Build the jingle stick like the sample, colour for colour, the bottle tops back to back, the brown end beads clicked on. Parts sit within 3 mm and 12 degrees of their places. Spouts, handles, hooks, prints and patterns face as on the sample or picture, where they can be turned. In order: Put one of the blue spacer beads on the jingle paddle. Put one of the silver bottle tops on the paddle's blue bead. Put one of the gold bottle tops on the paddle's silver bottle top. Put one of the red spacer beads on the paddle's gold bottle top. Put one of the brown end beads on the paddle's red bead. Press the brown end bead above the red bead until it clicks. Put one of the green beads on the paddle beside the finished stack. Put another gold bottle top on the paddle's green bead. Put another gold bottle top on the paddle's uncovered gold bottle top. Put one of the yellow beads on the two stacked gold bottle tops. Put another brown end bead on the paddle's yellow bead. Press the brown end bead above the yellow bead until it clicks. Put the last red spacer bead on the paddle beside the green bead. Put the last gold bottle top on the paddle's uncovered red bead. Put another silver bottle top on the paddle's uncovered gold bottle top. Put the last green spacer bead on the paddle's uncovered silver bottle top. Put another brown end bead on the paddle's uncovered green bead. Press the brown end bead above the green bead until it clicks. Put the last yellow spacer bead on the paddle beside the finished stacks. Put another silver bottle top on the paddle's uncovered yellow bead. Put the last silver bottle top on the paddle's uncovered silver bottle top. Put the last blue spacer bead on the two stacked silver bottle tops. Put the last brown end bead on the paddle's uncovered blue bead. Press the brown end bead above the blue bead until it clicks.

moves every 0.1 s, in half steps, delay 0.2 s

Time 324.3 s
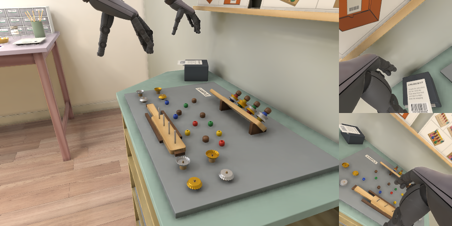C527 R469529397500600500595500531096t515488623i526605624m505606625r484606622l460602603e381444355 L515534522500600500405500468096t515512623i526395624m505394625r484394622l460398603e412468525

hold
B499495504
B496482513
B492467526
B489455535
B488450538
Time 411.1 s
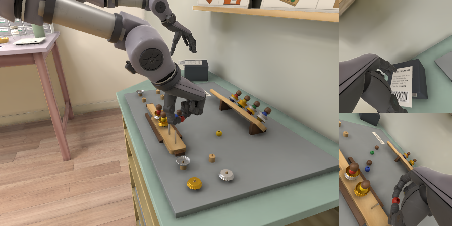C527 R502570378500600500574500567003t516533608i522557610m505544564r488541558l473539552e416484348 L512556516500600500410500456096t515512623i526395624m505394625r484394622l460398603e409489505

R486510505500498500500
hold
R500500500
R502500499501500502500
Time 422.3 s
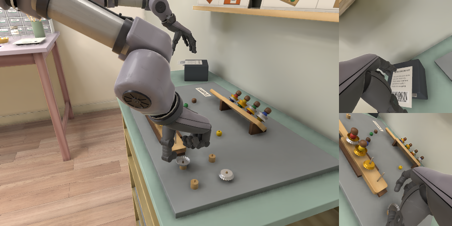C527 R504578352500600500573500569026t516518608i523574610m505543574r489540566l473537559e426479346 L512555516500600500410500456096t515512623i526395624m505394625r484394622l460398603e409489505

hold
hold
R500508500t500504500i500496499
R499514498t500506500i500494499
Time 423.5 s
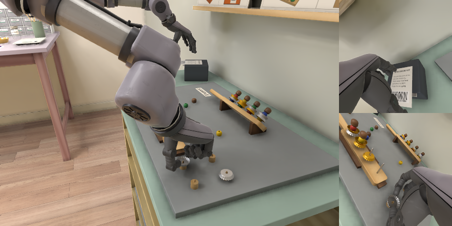C527 R504581350500600500572500569013t516525608i522564609m505543574r489540566l473537559e429481349 L512555516500600500410500456096t515512623i526395624m505394625r484394622l460398603e409489505

Rt501504498i500497498m500500497r500500497l500500498
hold
R500498500t501505499i500495499m500500497r500500497l500500497
R500494500t500504499m500500497r500500497
R500488500m500500497l500500498
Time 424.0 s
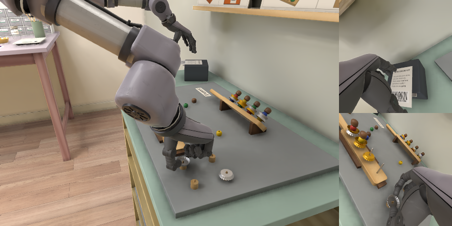C527 R504581349500600500572500569013t516526608i522564609m505543572r489540564l473537558e429481349 L512556516500600500410500456096t515512623i526395624m505394625r484394622l460398603e409489505

R498484501m500500497r500500497l500500498
R496474511
R492464528500502500500i500495497m500500497r500501498l500501498
R487458552500504500500
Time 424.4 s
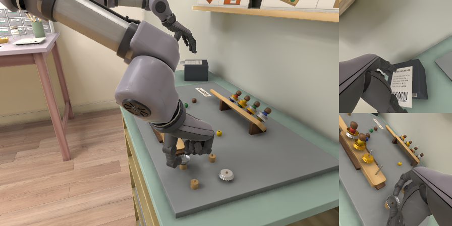C527 R504578350500600500572500569012t515526609i522563610m505543568r489540561l473537555e428479347 L512555516500600500410500456096t515512623i526395624m505394625r484394622l460398603e409489505

R479460577500506500500
R477466589501508502500m500501498r500501498l500501499
R475472596503508500500
R479486585502508499500
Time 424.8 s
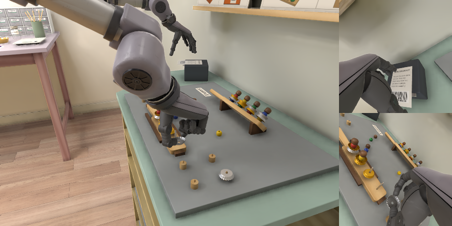C527 R502571359500600499574501568012t515526609i522563610m505543566r488541559l473538553e420473340 L512556516500600500410500456096t515512623i526395624m505394625r484394622l460398603e409489505

R482498571502506499500
R488514547
R494522524500502500500
R498518507
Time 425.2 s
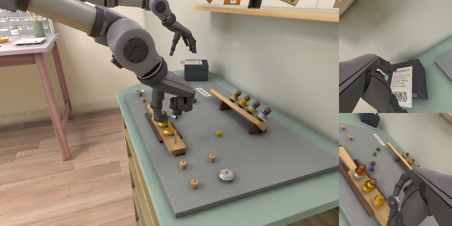C527 R497567376500600500577500564013t515526609i522563610m505544564r488542557l472539553e411478342 L512556516500600500410500456096t515512623i526395624m505394625r484394622l460398603e409489505

hold
R500500500
hold
R500500500
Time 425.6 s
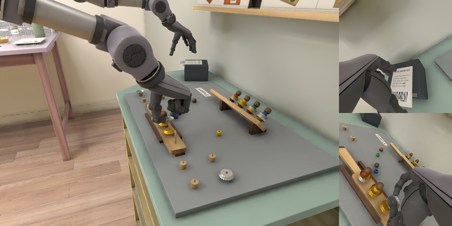C527 R496570380500600500578500563013t515526609i522563610m505544564r488542557l472539553e409483346 L512555516500600500410500456096t515512623i526395624m505394625r484394622l460398603e409489505

R502502499
R504504499
R503508500
R503512500
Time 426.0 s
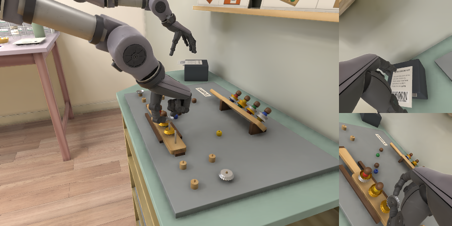C527 R496570380500600500578500563013t515526609i522563610m505544564r488542557l472539553e410483346 L512556516500600500410500456096t515512623i526395624m505394625r484394622l460398603e409489505

R500520500t502505498
R500526500
R500522500
R500514500
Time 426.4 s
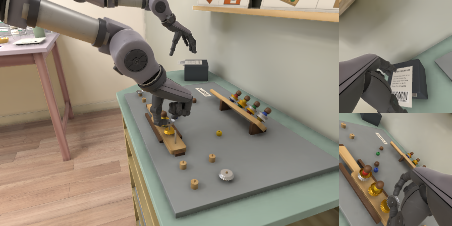C527 R497573380500600500578500563013t515526609i522563610m505544564r488542557l472539553e410485348 L512556516500600500410500456096t515512623i526395624m505394625r484394622l460398603e409489505

hold
hold
hold
R500502500t501504499i500496499
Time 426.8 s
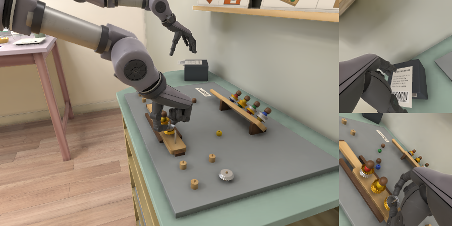C527 R497576380500600500578500563013t516526609i522563610m505544564r488542557l472539553e410487350 L512555516500600500410500456096t515512623i526395624m505394625r484394622l460398603e409489505

Rt500501500i500499500
Rt500499500i500501500
hold
Rt500498500i500502500
Rt500497500i500505500m500499504r500499503l500499502
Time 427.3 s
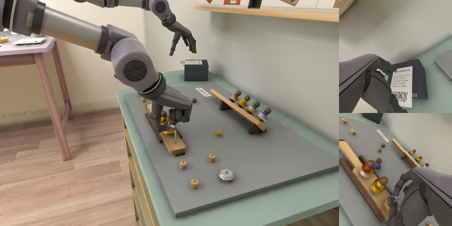C527 R497577380500600500578500563013t516526609i522563610m505544564r488542557l472539553e410487351 L512555516500600500410500456096t515512623i526395624m505394625r484394622l460398603e409489505

R500490500t500498500m500500506r500499505l500499504
R501478502t500500499m500500506r500499505l500499505
R505458512500502500500m500500506r500499506l500499504
R509446529500506500500l500499503
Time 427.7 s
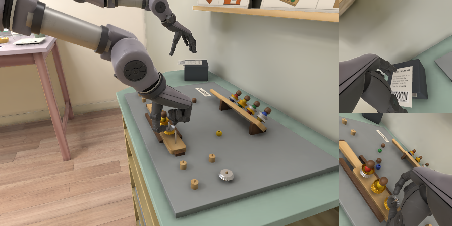C527 R497576380500600500578500563018t515523609i523567610m505544567r488541559l473538555e410487350 L512555516500600500410500456096t515512623i526395624m505394625r484394622l460398603e409489505

R518460564500514500500t500501500m500500503
R525490592500520500500l500500501
R531516614502524499500m500500501r500500501
R532530610500522500500
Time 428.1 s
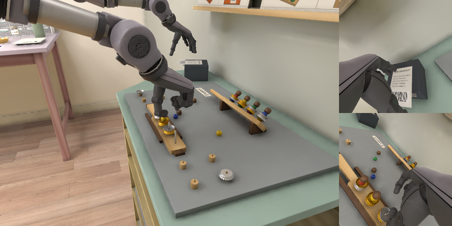C527 R499567385500600499581500559017t516524608i523568610m505544573r489540565l473537559e409486349 L512556516500600500410500456096t515512623i526395624m505394625r484394622l460398603e409489505

R531536606500522500500
R531536606500522500500
R527534601500520500500
R525532587499516498500
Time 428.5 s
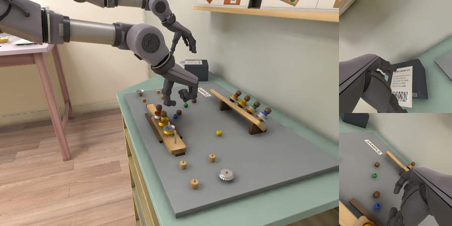C527 R505572408500600500589500545017t516524608i523568610m505544574r489540566l473537559e409502375 L512556516500600500410500456096t515512623i526395624m505394625r484394622l460398603e409489505

R517528562499512498500
R511522540500508500500
R504512517500504500500
hold
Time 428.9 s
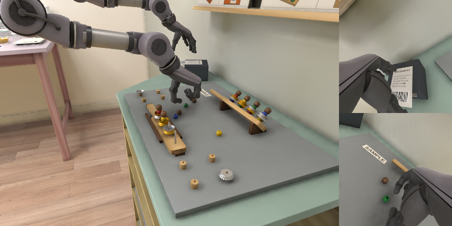C527 R510579426500600500594500534017t516524608i523568610m505544574r489540566l473537559e412508398 L512555516500600500410500456096t515512623i526395624m505394625r484394622l460398603e409489505

hold
hold
R500512500t500501500i500498500
R500524500t500505500i500495500
